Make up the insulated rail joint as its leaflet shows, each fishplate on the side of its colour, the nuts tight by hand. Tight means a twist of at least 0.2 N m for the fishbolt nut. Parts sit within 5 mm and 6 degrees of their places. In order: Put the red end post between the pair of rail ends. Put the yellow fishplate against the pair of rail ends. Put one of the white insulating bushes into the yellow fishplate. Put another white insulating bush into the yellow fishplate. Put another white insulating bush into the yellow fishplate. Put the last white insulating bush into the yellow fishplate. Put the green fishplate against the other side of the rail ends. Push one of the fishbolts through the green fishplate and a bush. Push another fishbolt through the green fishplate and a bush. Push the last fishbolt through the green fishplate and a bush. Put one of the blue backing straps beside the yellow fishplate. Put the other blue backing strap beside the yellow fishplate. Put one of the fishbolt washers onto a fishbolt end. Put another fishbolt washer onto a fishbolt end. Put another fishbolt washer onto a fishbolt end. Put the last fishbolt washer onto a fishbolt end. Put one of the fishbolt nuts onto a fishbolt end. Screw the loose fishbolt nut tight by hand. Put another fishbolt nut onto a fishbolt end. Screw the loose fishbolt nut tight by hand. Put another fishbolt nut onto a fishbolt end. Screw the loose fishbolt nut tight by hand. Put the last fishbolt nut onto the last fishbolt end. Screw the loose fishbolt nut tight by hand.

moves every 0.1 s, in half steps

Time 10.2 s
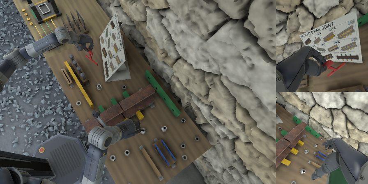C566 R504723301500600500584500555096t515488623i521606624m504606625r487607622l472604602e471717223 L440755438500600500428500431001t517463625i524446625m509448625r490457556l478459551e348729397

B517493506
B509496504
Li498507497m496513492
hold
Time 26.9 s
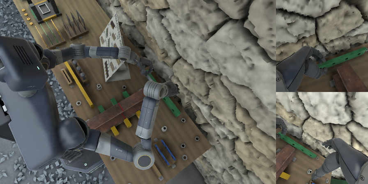C566 R551722349500600500582500557096t515488623i521606624m504606625r487607622l472604602e522717271 L535766403524591465418500443017t515470624i523438625m506438625r490460566l478461559e427742424

hold
hold
hold
hold
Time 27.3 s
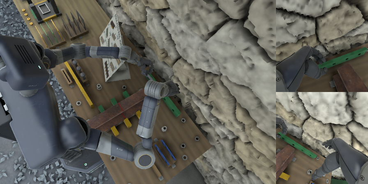C566 R552723350500600500582500557096t515488623i521606624m504606625r487607622l472604602e522717271 L536766404524591465418500443017t515470624i523438625m506438625r490460566l478461559e427742424

hold
L479506492500488500500t500505500i500494500m500494500
L458516482498476502500t500510500i500489500m500489500
L435524472498462504500
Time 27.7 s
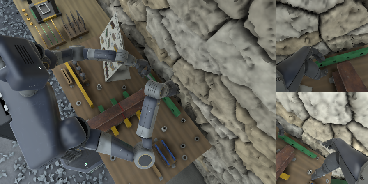C566 R552723350500600500582500557096t515488623i521606624m504606625r487607622l472604602e522717271 L530769401527591468426499433031t515476624i523430625m506430625r490460566l478461559e424745422

L418528466498452504500
L412530463496446504500e468548461
L412530463496444504500e476542458
L416530466498446504500e482538456
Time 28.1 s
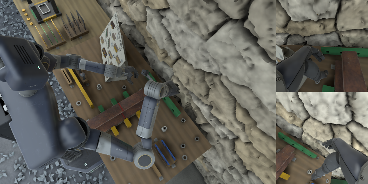C566 R552722350500600500582500557096t515488623i521606624m504606625r487607622l472604602e522717271 L512775394536591479458495409038t515479624i523427625m506427625r490460566l478461559e417756414

L417528470499446506500e486532457
L419524478497446506500e490526459
L422522484497446506500e492522461
L423520490497446506500e494518464
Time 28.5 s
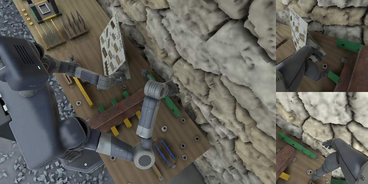C566 R552722350500600500582500557096t515488623i521606624m504606625r487607622l472604602e522717271 L497780390539592490493492401038t515479624i523427625m506427625r490460566l478461559e413763404

L431516491496448504500e494520458
L453506493498460502500e487528433
L468504497498474502500e479530414
L472506501498480504500e476524416
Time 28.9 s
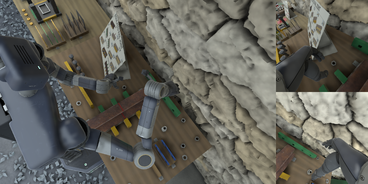C566 R552723350500600500582500557096t515488623i521606624m504606625r487607622l472604602e522717271 L485782389538592501526490404038t515479624i523427625m506427625r490460566l478461559e410769390

L472506503500482504500e479516428
L474506505500482502500e484510435
L474506505500482500500e486508441
L474504503498480502500e489504447
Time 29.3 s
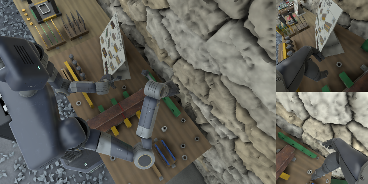C566 R552723350500600500582500557096t515488623i521606624m504606625r487607622l472604602e522717271 L480783390536593506539490408038t515479624i523427625m506427625r490460566l478461559e405772376

L474502503498480502500e493500448
L476502502500480500500e493498450
L474504503500480500500e493496452
L474504503498482502500e493494454
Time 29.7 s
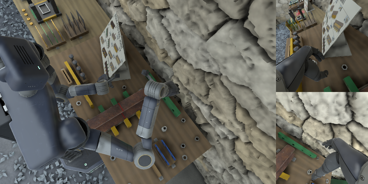C566 R552722350500600500582500557096t515488623i521606624m504606625r487607622l472604602e522717271 L474784391534593510552490415038t515479624i523427625m506427625r490460566l478461559e403771365

L468504503498476502500e495490448
L458504504498468502500e496486436
L452508505498462504500e497484432
L444508506496456504500e501478428
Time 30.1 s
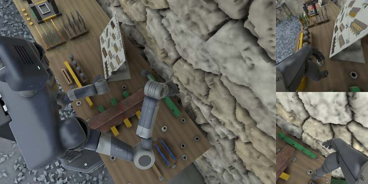C566 R552723350500600500582500557096t515488623i521606624m504606625r487607622l472604602e522717271 L466785392529594517572490431038t515479624i523427625m506427625r490460566l478461559e401769352

L436510506496450504500e505470425
L432510507497446506500e511466431
L433510509497446506500e518466438
L433510509498446504500e523466447
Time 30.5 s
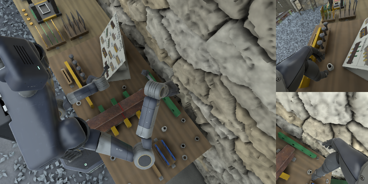C566 R552722350500600500582500557096t515488623i521606624m504606625r487607622l472604602e522717271 L453787394519596523591492460038t515479624i523427625m506427625r490460566l478461559e403762337

L433510509498446504500e528464453
L433508509496446504500e540458456
L433508509496444504500e550454461
L435510510497444506500e559454470
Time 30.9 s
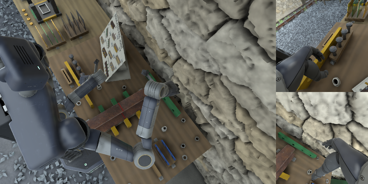C566 R552722350500600500582500557096t515488623i521606624m504606625r487607622l472604602e522717271 L436790396503597526600495507038t515479624i523427625m506427625r490460566l478461559e410753327

L435510510497446506500e566452479
L435510510498448504500e571452491
L435508510498448504500e579454504
L442506508498454504500e574462517
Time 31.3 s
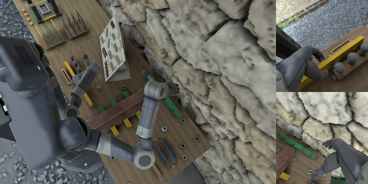C566 R552723350500600500582500557096t515488623i521606624m504606625r487607622l472604602e522717271 L422792398490597522589499545038t515479624i523427625m506427625r490460566l478461559e426742325

L456506506498466502500e560468520
L474504505498480502500e538480516
hold
L496500500
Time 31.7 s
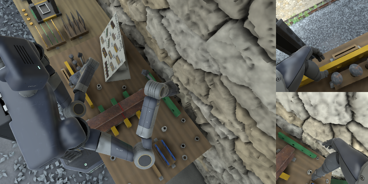C566 R552722350500600500582500557096t515488623i521606624m504606625r487607622l472604602e522717271 L417793399486597520583500556038t515479624i523427625m506427625r490460566l478461559e435738328

hold
hold
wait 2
L498502502
hold
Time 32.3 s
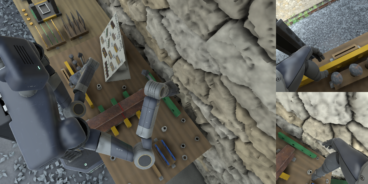C566 R552723350500600500582500557096t515488623i521606624m504606625r487607622l472604602e522717271 L417793399486597520583500556038t515479624i523427625m506427625r490460566l478461559e435738328

hold
L496526500t500498500m500501500e514488503
L494552501t500497500e517488506
L496552500t501490499i500503500m500504499r500500498l501500499e507500507
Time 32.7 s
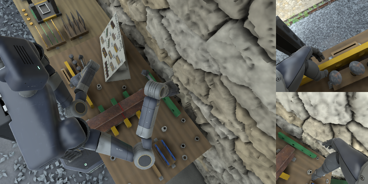C566 R552722350500600500582500557096t515488623i521606624m504606625r487607622l472604602e522717271 L417800399486597520583501556035t515477624i523427625m506427625r490460566l478461559e437737329

L496536502t500498500i500500501m500501500r500499500l501500500
L496518500t501492498i500504500m500504499r500500499l500500499
Lt500504500i500502500m500500501r500500501l500500501
hold
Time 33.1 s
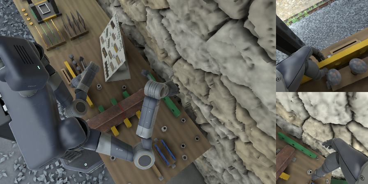C566 R552722350500600500582500557096t515488623i521606624m504606625r487607622l472604602e522717271 L417804399486597520583500556026t516472623i523430625m506431625r490460565l479461559e436738330

Lt499505501
Lt499498501i500503500m500504500
Li500504500m500505500
Lt500496500i500504500m500505500
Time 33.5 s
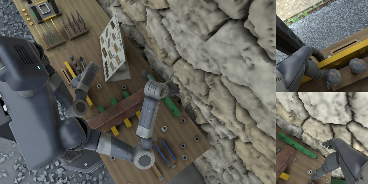C566 R552723350500600500582500557096t515488623i521606624m504606625r487607622l472604602e522717271 L417804399486597520583500556025t515473624i523433625m506433625r490460566l479461560e436738330

Lt500495500i500504500m500505500
Lt500495500i500504500m500505500
Lt500496500i500504500m500505500
Lt500501500i500504500m500501500
Lt500499499i501500500m500502499
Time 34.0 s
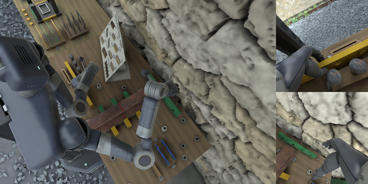C566 R552722350500600500582500557096t515488623i521606624m504606625r487607622l472604602e522717271 L417804399486597520583500556018t515470624i524437625m506438626r490460566l479461560e436738330

Lt501487496i500504498m500506497r500500499l500500499
Lt503476492i499509497m499511495r500500497l500500497
Lt503470488i498514495m499515493l501500497
Lr500500497
Lr500500497l501499498
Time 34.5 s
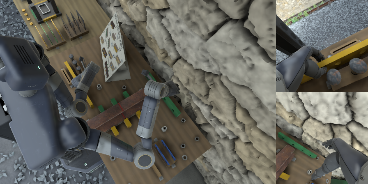C566 R552723350500600500582500557096t515488623i521606624m504606625r487607622l472604602e522717271 L417804399486597520583500556014t515468624i524438625m506438625r490460563l479461557e436738330

Li497513495r500500497l500500498
Lr500500497l500500498
Lr500500497l500500498
hold
Lr500499498l500499498
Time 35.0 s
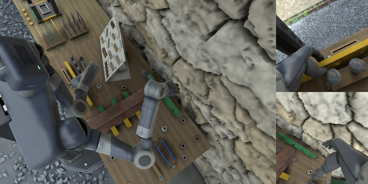C566 R552723350500600500582500557096t515488623i521606624m504606625r487607622l472604602e522717271 L417804399486597520583500556014t515467624i523438625m506438625r491460558l479460553e436738330

hold
hold
L496478498r499499499l500499499
L496456498
L496442500
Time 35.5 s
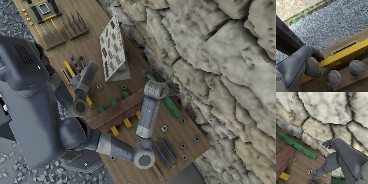C566 R552723350500600500582500557096t515488623i521606624m504606625r487607622l472604602e522717271 L416800399486597520583500556014t514467624i523438625m506438625r490459557l478459552e437737329

L498438498r500499499e518472494
L498458498e518476496
L498482498e508490499
L498494500502500500500e502496502
